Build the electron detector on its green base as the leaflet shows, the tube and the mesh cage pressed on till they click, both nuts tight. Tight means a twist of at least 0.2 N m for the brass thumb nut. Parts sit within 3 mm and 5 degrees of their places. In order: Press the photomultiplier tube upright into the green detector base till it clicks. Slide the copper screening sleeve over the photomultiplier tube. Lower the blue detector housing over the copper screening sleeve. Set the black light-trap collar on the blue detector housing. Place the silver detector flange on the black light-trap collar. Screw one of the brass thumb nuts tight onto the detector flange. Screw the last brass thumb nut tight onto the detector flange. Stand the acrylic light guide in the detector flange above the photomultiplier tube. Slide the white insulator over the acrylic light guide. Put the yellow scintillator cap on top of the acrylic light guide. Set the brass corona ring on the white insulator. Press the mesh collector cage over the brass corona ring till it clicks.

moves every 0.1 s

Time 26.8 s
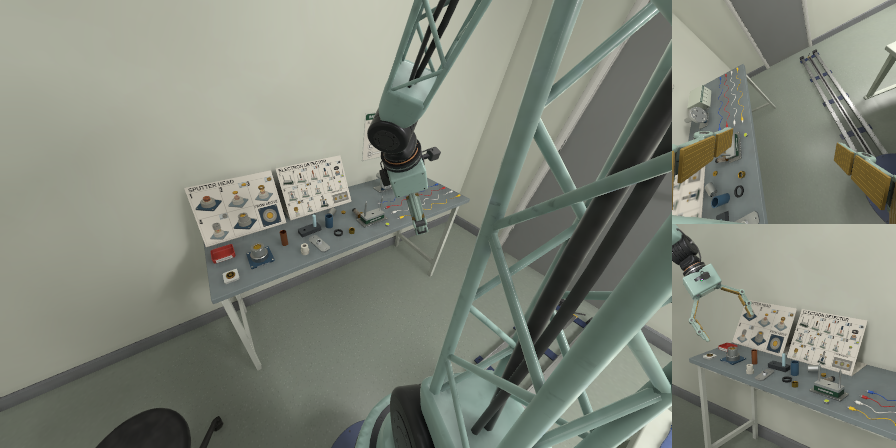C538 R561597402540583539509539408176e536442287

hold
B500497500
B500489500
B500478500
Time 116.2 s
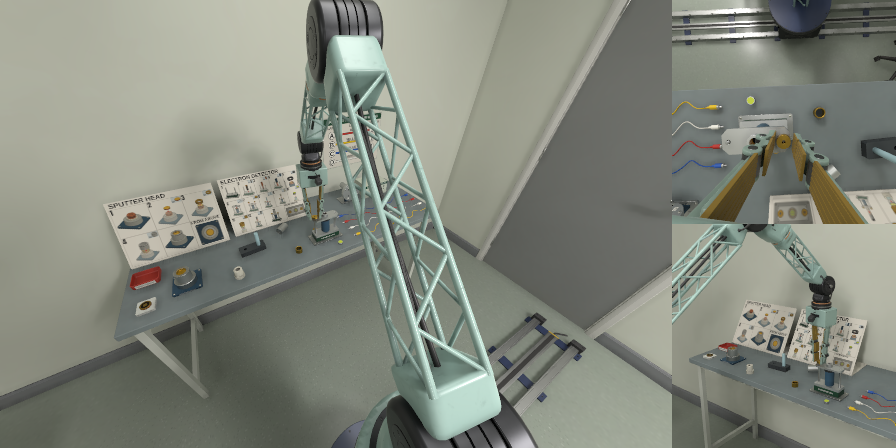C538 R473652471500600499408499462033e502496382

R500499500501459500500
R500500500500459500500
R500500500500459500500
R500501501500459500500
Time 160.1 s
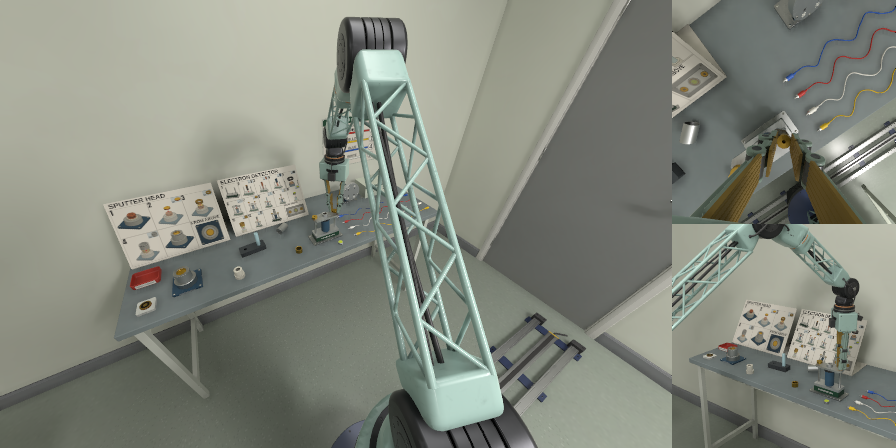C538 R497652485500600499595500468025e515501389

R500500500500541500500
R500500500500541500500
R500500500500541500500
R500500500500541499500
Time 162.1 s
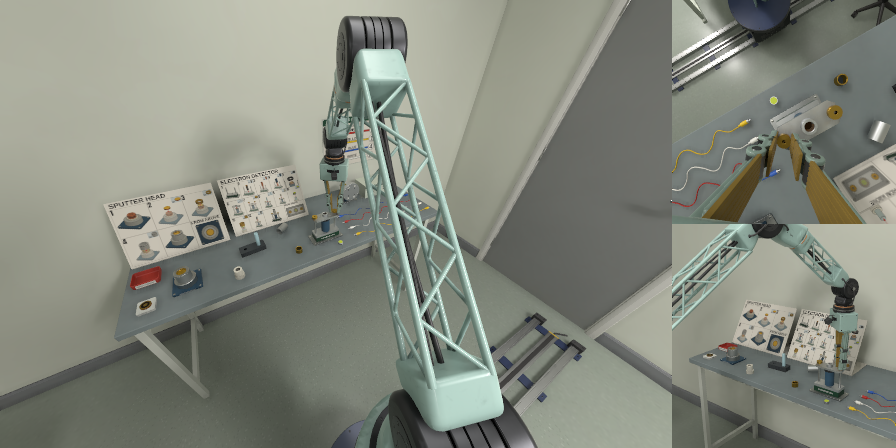C538 R497652485500600499403500523025e515501389

R500499502501541500500
R500499502501542499500
R501499502501542499500
R501499502500541500500
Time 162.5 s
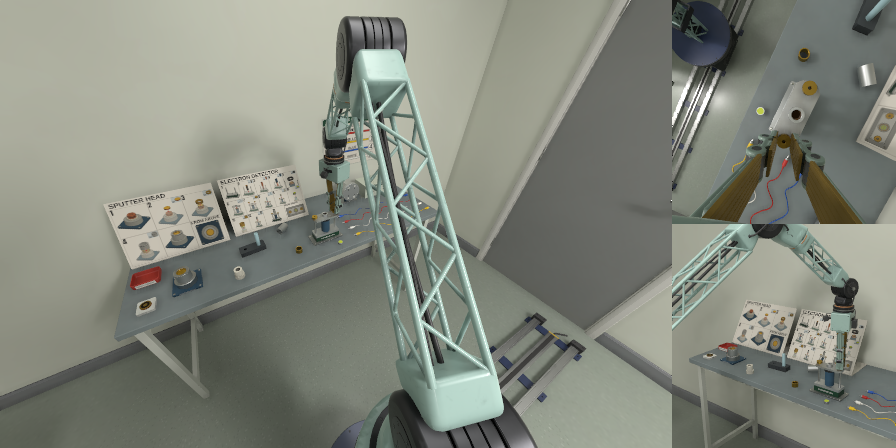C538 R497652485500600499433501574025e515501389

R501499502500541500500
R501499502501541500500
R501499501501542499500
R501499501500541499500
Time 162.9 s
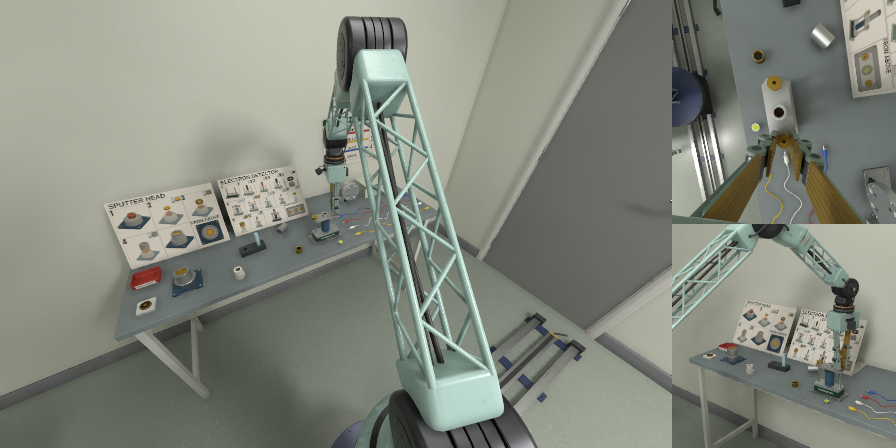C538 R497652485500600500488500599025e515501389

R501499501500541500500
R501499501500541500500
R501499501500542500500
R501499501500541499500
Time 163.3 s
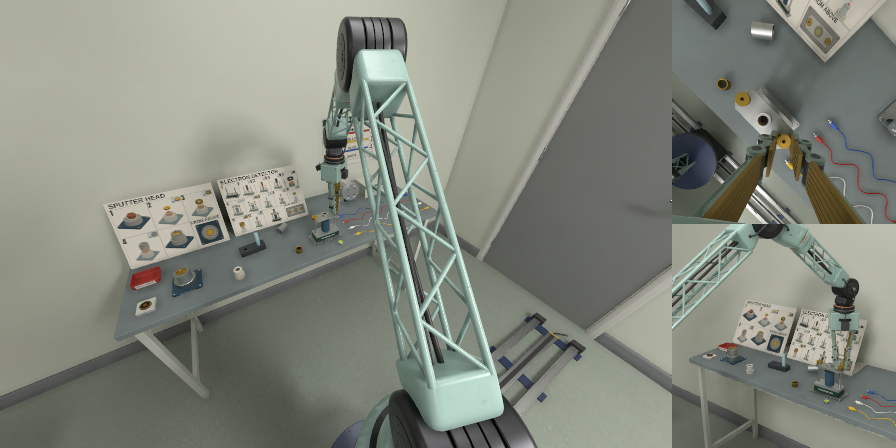C538 R497652485500600499546501589025e515501389

R501499501500541499500
R501499501500541499500
R501499500500538500500
R501499500501523500500
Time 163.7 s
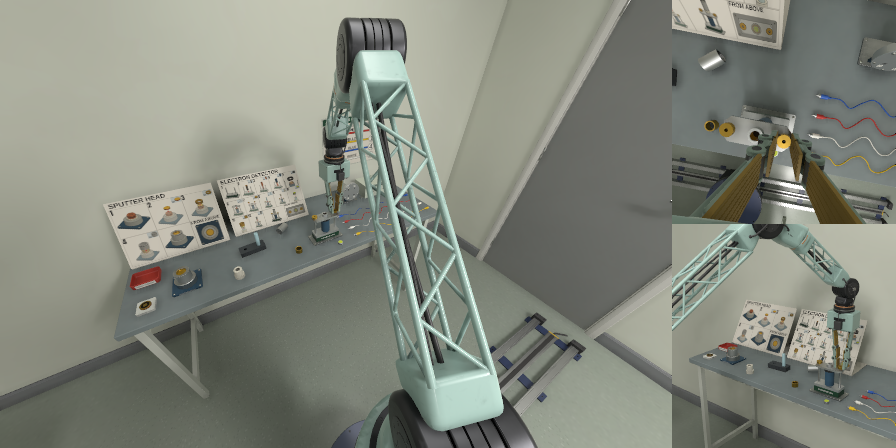C538 R497652485500600499588501548025e515501389

R501499500501508500500
hold
hold
R500500500500500500500
hold
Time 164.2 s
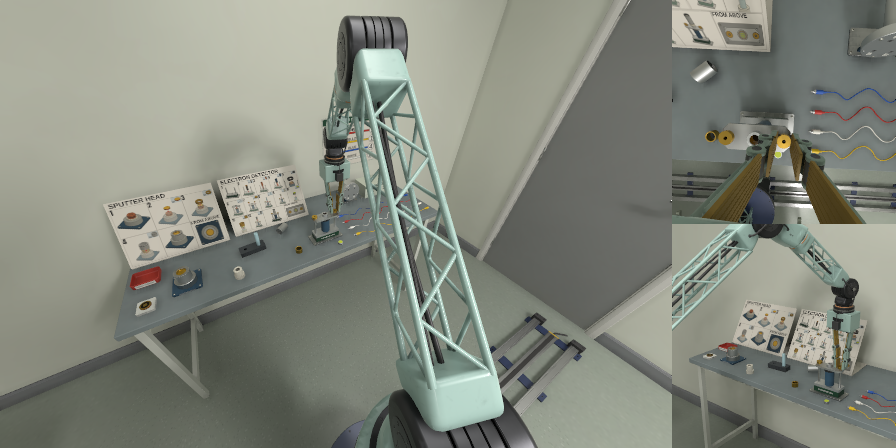C538 R497652485500600500591500541025e515501389

hold
hold
R500500500500500500510
R500500500500500500508
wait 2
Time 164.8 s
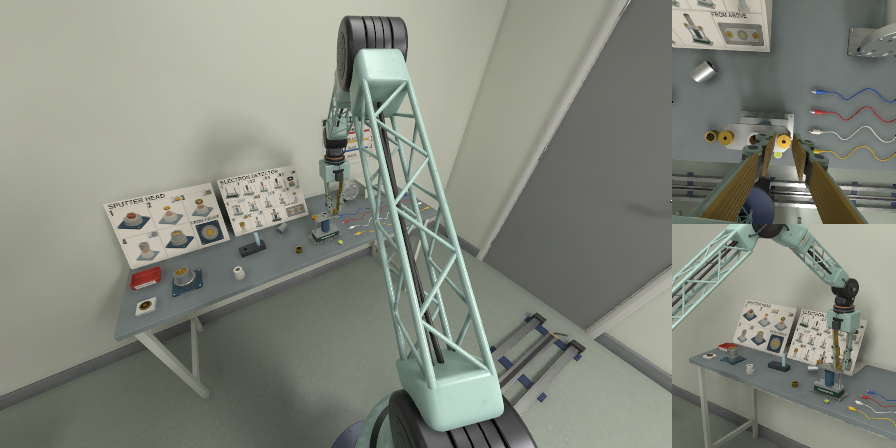C538 R497652485500600500591500541033e515501389

R500500500500498500500
R500500500500484500500
R500499500500468499500
R501499500500460499500
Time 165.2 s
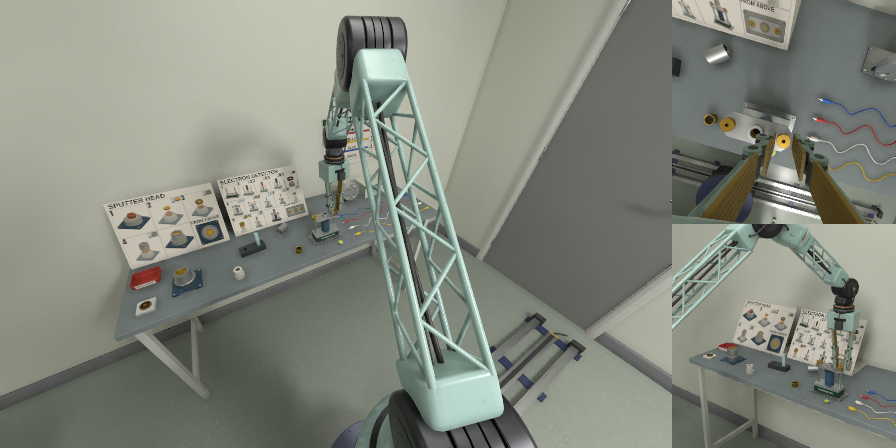C538 R497652485500600500575500567033e515501389

R500500500500459500500
R500500500499458500500
R500500500499458500500
R500500500500459500500
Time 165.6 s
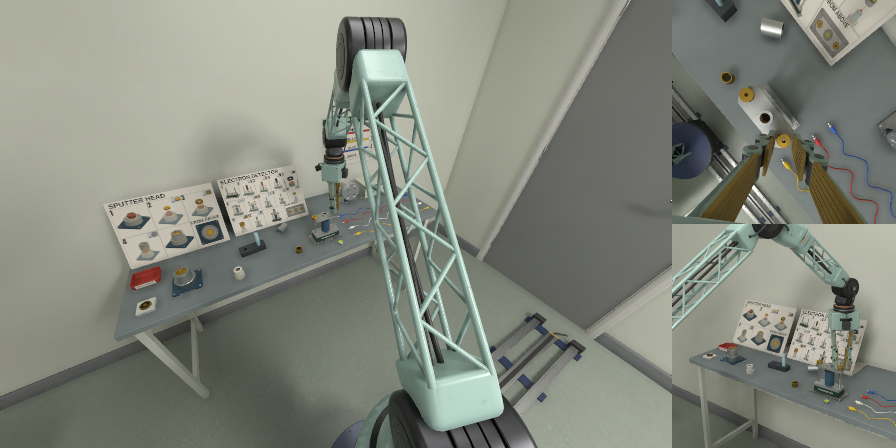C538 R497652485500600499523501597033e515501389

R500500500500459501500
R500500500500459500500
R500500501500458500500
R500500500500459500500
